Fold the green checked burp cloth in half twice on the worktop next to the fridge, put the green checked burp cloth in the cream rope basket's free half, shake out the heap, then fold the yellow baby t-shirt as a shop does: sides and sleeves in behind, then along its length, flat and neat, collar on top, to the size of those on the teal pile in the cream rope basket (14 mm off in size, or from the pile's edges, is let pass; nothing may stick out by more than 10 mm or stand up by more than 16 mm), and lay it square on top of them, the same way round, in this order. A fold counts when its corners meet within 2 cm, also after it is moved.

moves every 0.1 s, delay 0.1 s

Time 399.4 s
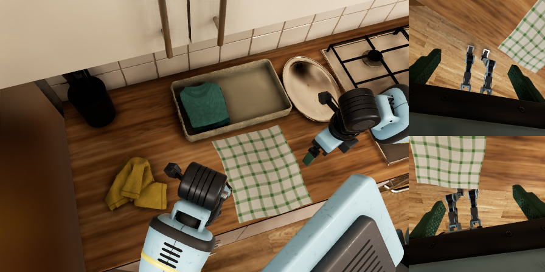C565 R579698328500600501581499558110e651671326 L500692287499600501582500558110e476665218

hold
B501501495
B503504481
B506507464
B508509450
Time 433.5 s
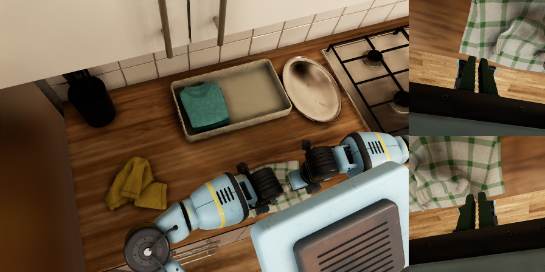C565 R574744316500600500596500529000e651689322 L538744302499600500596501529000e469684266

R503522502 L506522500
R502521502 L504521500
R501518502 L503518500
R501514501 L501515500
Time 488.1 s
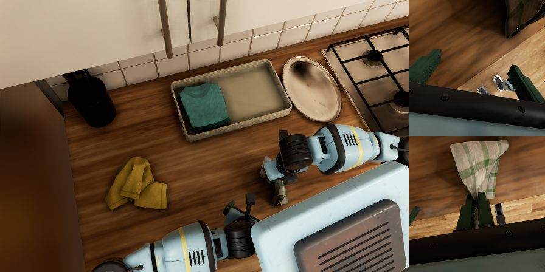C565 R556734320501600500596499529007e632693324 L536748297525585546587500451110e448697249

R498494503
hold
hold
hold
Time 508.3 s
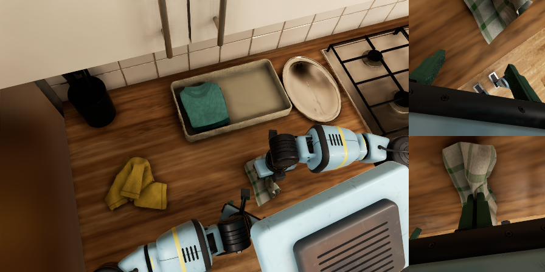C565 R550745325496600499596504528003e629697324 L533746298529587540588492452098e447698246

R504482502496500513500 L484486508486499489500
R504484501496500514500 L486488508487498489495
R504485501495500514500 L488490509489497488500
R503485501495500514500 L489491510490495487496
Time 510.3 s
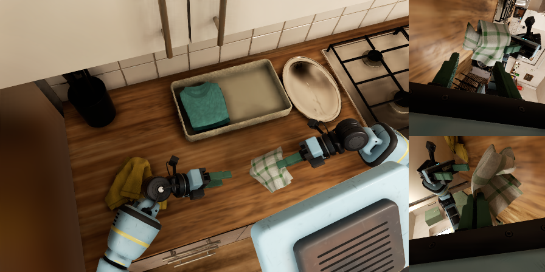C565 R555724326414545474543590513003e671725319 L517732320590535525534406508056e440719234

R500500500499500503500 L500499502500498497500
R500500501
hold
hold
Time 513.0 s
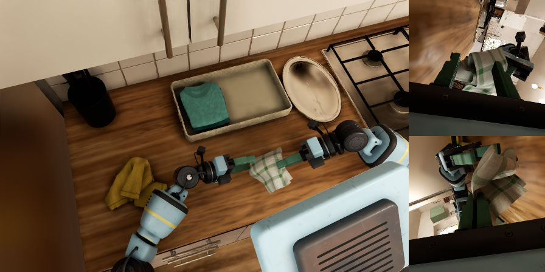C565 R555724326413541473539591512003e672727319 L540739336594517528516401505053e452738252

L508500503
L504500501
hold
L500500500
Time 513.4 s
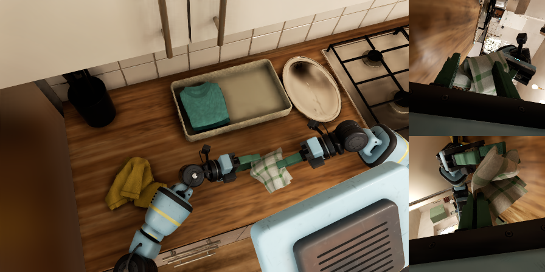C565 R555724326413541473539591512003e672727319 L543739337594517528517402505053e454738254

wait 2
L500498500
L499496500500500500490
L499496500500500500490
L499496500500500500489
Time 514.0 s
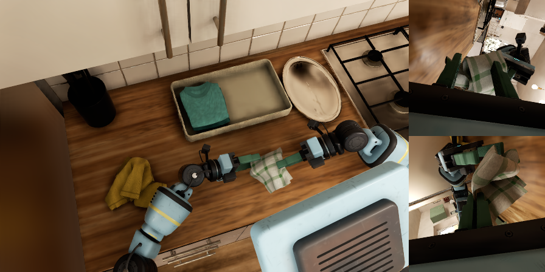C565 R555724326413541473539591512003e672727319 L543738337594517528517402505043e454737254

L499496500
L499496500500500500493
L499496500
L499496499500500500494
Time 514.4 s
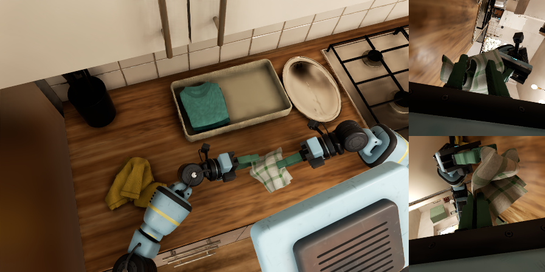C565 R555724326413541473539591512003e672727319 L542737337594517528517402505031e453737254

L499496499
L498496500500500500493
L499497500
L499497500500500500493
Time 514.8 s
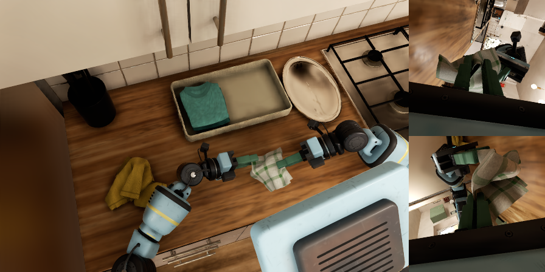C565 R555724326413541473539591512003e672727319 L542735337594517528517402505018e453736254

L499496500
L499496500500500500494
L499496499500500500494
L499496499
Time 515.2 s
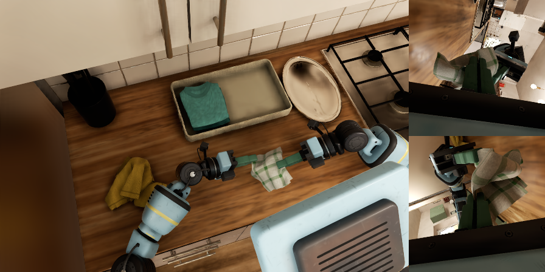C565 R555724326413541473539591512003e672727319 L541733337594517528517402505002e453735254

hold
hold
hold
hold
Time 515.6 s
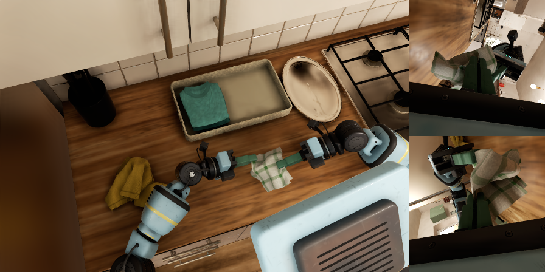C565 R555724326413541473539591512003e672727319 L541732337594517528517402505002e452734254

hold
hold
hold
hold
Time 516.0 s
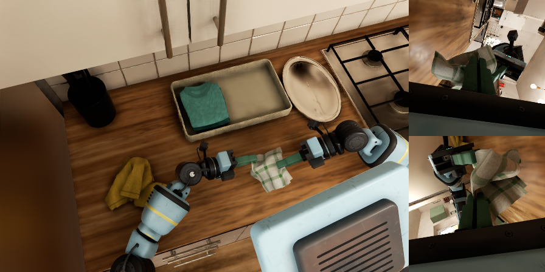C565 R555724326413541473539591512003e672727319 L541732337594517528517402505002e453734254

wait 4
R503499500501500496500 L501498501
R505499501502500492500 L502497501
R508499502504500488500 L503496501
R510499502505500485500 L504495501
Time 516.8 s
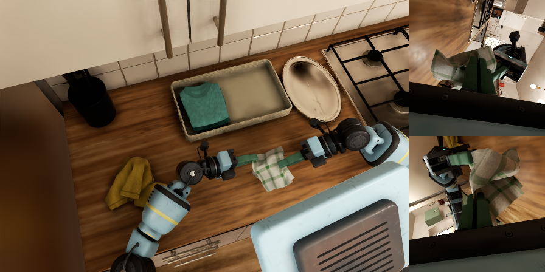C565 R556724327416549475547587514003e672724319 L542732337594517528517402505002e453734254

R511498503505500483500 L505494501
R511499503505500483500 L505495501
R511499503505500483500 L504495502
R511499503505500483500 L505495502
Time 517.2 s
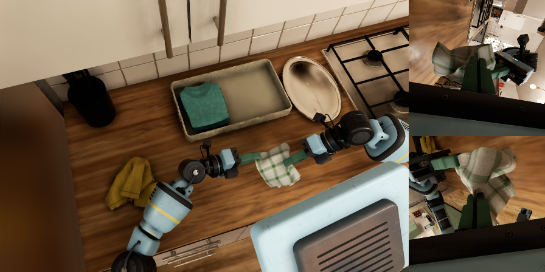C565 R561723328431570479567572520003e669714321 L544729338594517528517402505002e453733256

R511499504505500483500 L505495502
R511501503504500484500e488477502 L505495501
R512501503505500484500 L505495502e501493503
R512500503505500483500 L505495502
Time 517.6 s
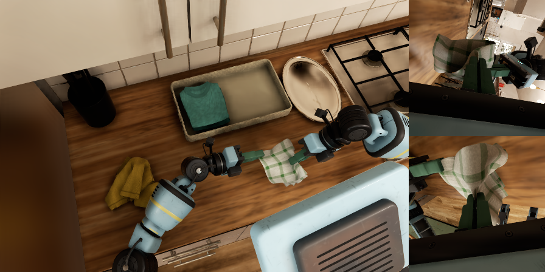C565 R566723329451586485582551524003e664705322 L546727338594517528517402505002e454732257

R512500504505500483500 L505494502
R512501504505499483500 L505496502
R512500504505500483500 L505495502
R512500503505500483500 L504496502
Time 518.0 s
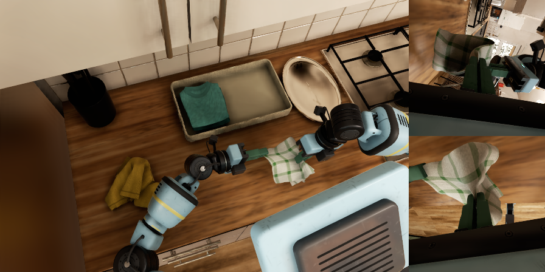C565 R570723331471595491591530528003e658697323 L548725339594517528517402505002e455729259

R510500502505500483500 L503497502
R508500502505500483500 L503498502
R506502502505500483500e481480496 L503500502
R506504501505500483500e481477494 L503501502
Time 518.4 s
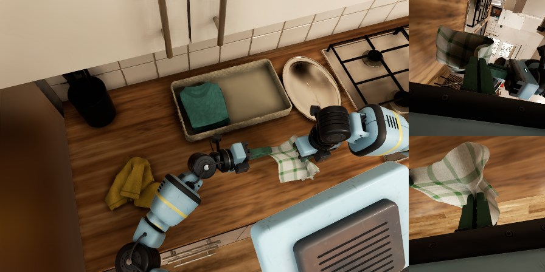C565 R575724332499600500596501529003e650691322 L551724340594517528517402505002e457729261

R505505500504500484500e481477493 L502503502
R503507500503500487500e482482494 L501503502
R502507500503500490500e486487495 L500504502
R502505500502500493500e489490496 L500503501
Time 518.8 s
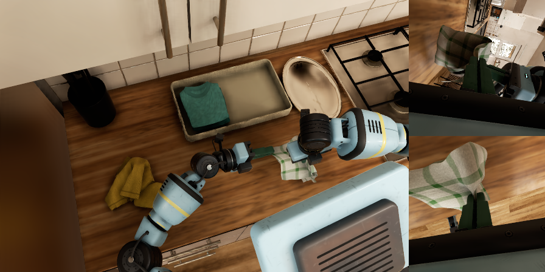C565 R576726332520598506594479528003e642681320 L553725340594517528517402505002e458729262

R501503500501500496500e493493497
Re498498499
hold
hold
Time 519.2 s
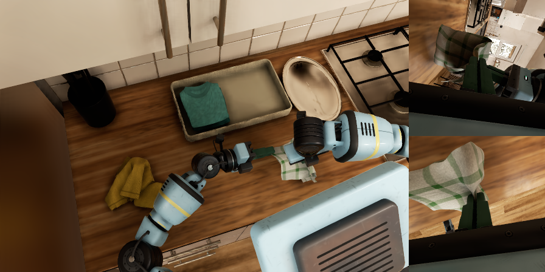C565 R576727332525597508593474527003e639678318 L554726340594517528517402505002e458730262

hold
hold
hold
hold
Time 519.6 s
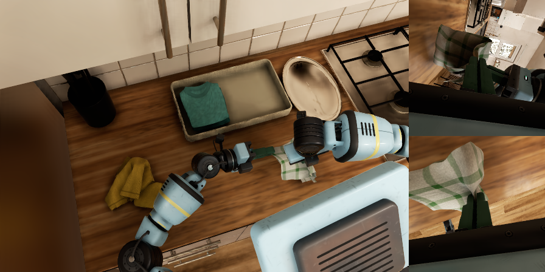C565 R576727333525597508593474527003e639678318 L554726340594517528517402505002e458729262

hold
hold
hold
hold
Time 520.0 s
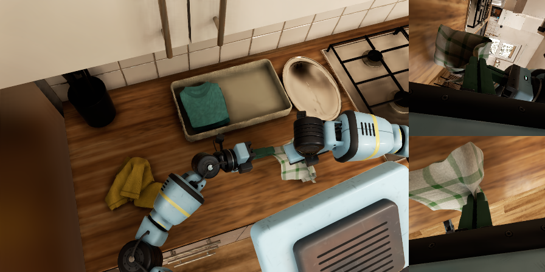C565 R576727333525597508593474527003e639678318 L554726340594517528517402505002e458729262

hold
R500500500499500501507 L499498501500499501497
R500499500498500503516 L500496502
R500499499498500504500 L500495501500499501500
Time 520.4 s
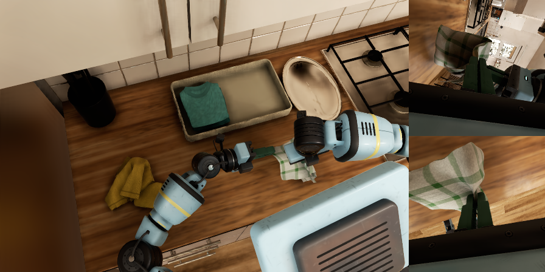C565 R576726333524597507593475528011e639678318 L554725341594518529517402505002e458729262

R499499499498499504510 L502495501499500501500
R499498499498499504500 L502494501499500502500
R499497500498500504503 L502494501
R503494500498500506500 L501492500500500503500
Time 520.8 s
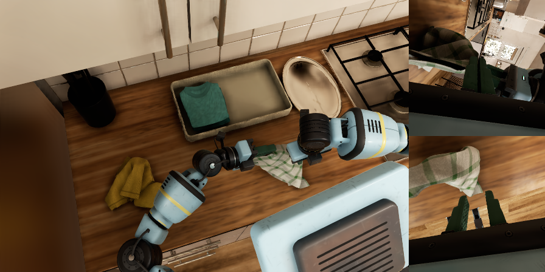C565 R576726332518598505594481529032e642679319 L554723341594520529519402506002e458726263

R508492501498500509507 L499490499499500504500
R512489502497500512500 L498486499498500505500
R514488502495500515507 L497483499498500507500
R515488503495501517500 L496481499498500507500
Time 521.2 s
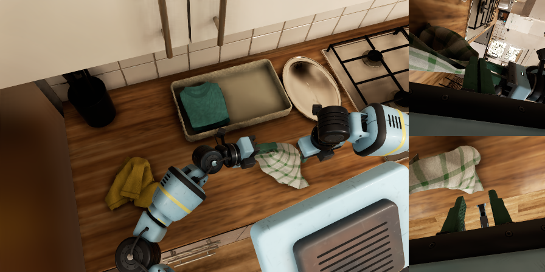C565 R580722333503600501596497529045e651681319 L554717341592527529525404508002e458720264

R514490503495501517507 L496481499497500507500
R513492503495500516500 L496481499497500507500e503472502
R511494503495500516503e531513493 L496480499498500508500
R510496503495500516500 L497480498498500508500
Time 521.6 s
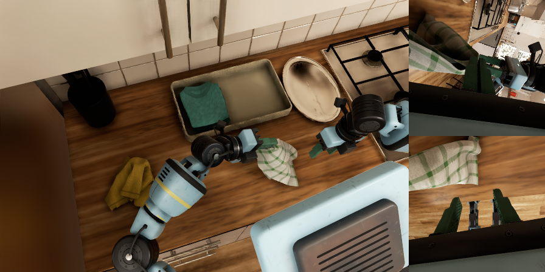C565 R585718334481598494594520528052e667687317 L552710340589536528534407511002e459709265

R510498503495500516500 L497479499498500507500
R509501504495500516500 L496480499498500507500
R508502504495500517500 L496480499498500507500
R507503504495500517500 L497480498498500507500
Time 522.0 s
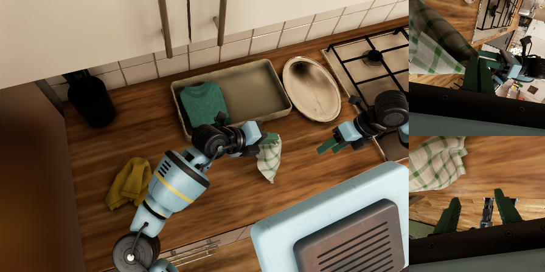C565 R590717336454588486584548525055e679694313 L550700340584548526546412514002e461699265

R506504506495501516503 L497480497498500507500
R506506507495501516500 L497479497498500507500
R505508506495500516500 L497479497498500507500
R504509506496500515500 L498481498498500506500
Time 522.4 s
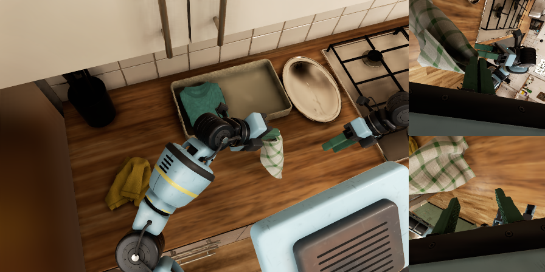C565 R593719338434572480569569520058e689704309 L549691338578558525555418517002e465690266

R503509506496500513500 L499484498498500505500
R502508504497500509500 L498488498498500504500
R501506502498500506500e505504496 L499492499499500503500
R500503501 L499496499
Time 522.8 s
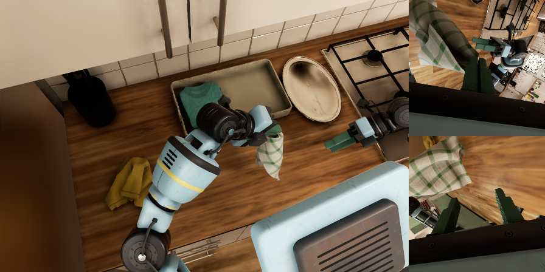C565 R594722340423559476557581517058e694711306 L548685338574564523561423519002e469683266

hold
R500500500500500500500
hold
hold
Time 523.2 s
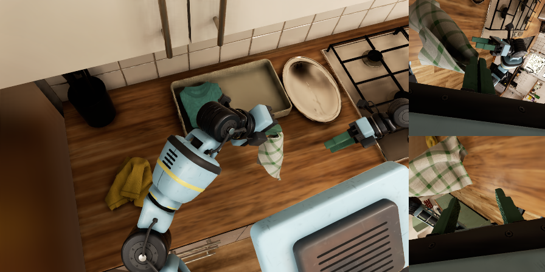C565 R594723341422557476555582516058e694711306 L548684337573564523561423519002e470682266

hold
hold
hold
hold
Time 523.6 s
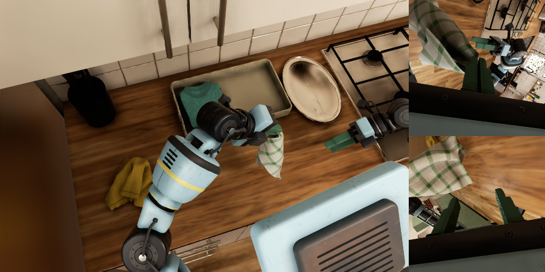C565 R594723340422557476555582516058e694711306 L548684337573564523561423519002e470682266

hold
hold
hold
hold
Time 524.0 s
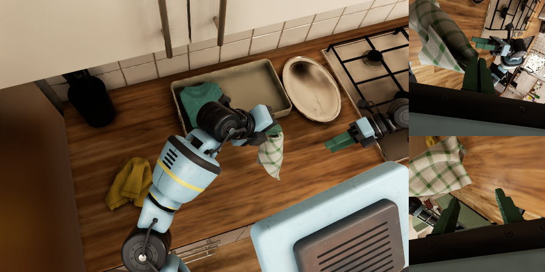C565 R594723340422557476555582516058e694711306 L548684337573564523561423519002e469682266

hold
hold
hold
hold
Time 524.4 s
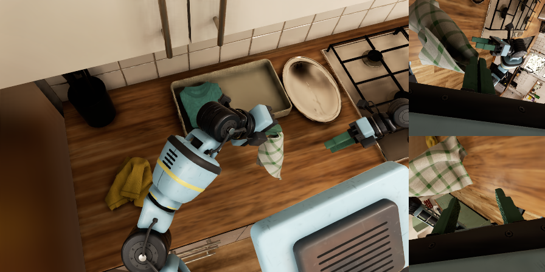C565 R594723340422557476555582516058e694711306 L548684337573564523561423519002e469682266

hold
hold
hold
hold
hold
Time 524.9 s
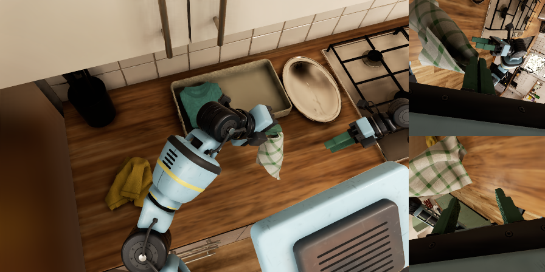C565 R594723340422557476555582516058e694711306 L548684337573564523561423519002e469682266

hold
hold
hold
R499501501503498502500 L499499499501502501500
R498502501506495504500 L498499498503503501500
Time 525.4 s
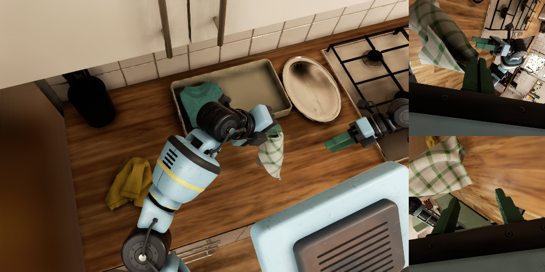C565 R594723340422557476555582516058e694711306 L548684337573564523561423519002e469682266

R497502502508493506500 L498498496505504501500
R496501503510491508500 L497498495507505502500e495499495
R496502503511491508500 L497498495507506502500e496497495
R496502503512491508500 L497498495507506502500e496499496
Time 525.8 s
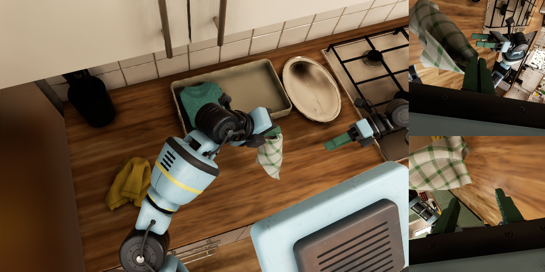C565 R593724341420553474545583531058e694713306 L547683336573564523564423510002e468682265

R495502503512490508500 L497498494507505502500e495503497
R495503503511490508500 L496498494507505502500e495503497
R495502503511491508500 L496498495507506501500
R495503503511491508500 L497497495507506501500
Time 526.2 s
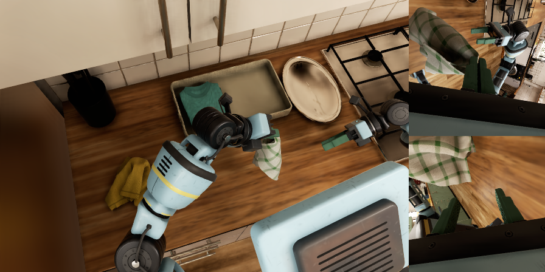C565 R591725343417548471529581551058e692717308 L546682333573564524566425496002e466683263

R496502503511490508500 L497498495506506502500
R496503503511490508500 L497498494506505502500
R495502503511491508500 L497498494507505502500
R494502502512491508500 L496498495507506502500
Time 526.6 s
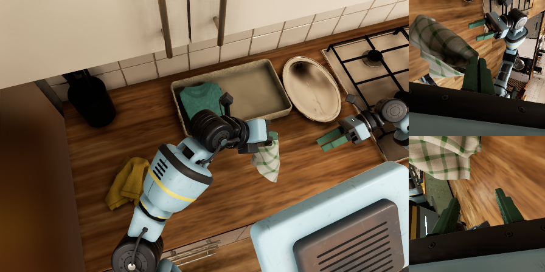C565 R589726344416543466510573568058e689720310 L544681331574563524567428483002e464684262

R494502502512491508500e492504505 L497498495507506502500
R495503503511490508500e492502505 L497498495507506501500
R495503503511490508500e490505506 L496498494507506501500
R494503502511491507500 L496498495507505502500
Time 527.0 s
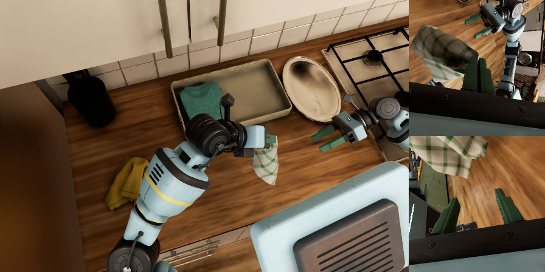C565 R586727345416539461491560580058e685722312 L543680329575562524567432469002e462685261

R493502502511491507500 L497497495507505502500
R494502502512490508500 L497498494507506502500
R493503502512490508500 L496498494507506501500
R493503502511491508500 L496498495507505501500
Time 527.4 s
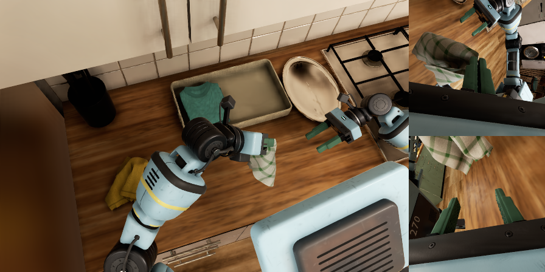C565 R584728346418536456473543586058e680726315 L541679326575562525565438457002e461686260

R493503502511491508500 L497498495507505502500
R493502502511491508500 L497498495507506502500
R493502502511490508500 L496498495507506502500
R493503502511490508500 L496498495506505502500
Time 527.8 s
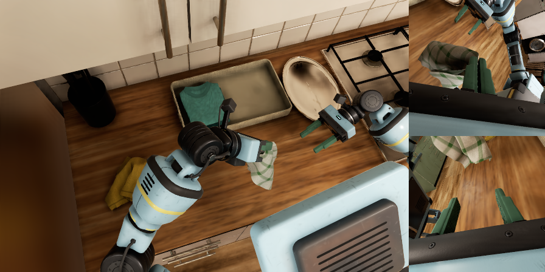C565 R581729347420534450456524587058e674729318 L540678324576561525563445445002e459688259

R493502502510492507500 L497498495506505501500
R494502502509493506500 L498499496505505501500
R495502501507495504500e491498503 L498499497504503501500e498499495
R496501501504496503500e495498501 L498499498503502501500
